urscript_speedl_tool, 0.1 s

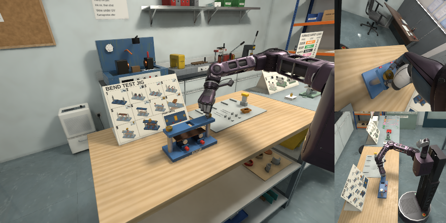R 167 336 647, 1 100 -1, -53 0 -85, 11, tips 7 22 104, 14 54 105, 6 38 53, -8 35 48, -18 35 43. Base. Camera 472, -3 43 90, 100 6 0

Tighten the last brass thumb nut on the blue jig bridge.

speedl(in_tool([-0.002, -0.005, 0.001, 0.00, 0.00, 0.00]), a=5)
rq_move(255)
set_thumb([0.000, 0.000, 0.000])
set_index([0.000, 0.000, 0.000])
set_middle([0.000, 0.000, 0.000])
set_ring([0.000, 0.000, 0.000])
set_little([0.000, 0.000, 0.000])
set_base([0.000, 0.000, 0.00])
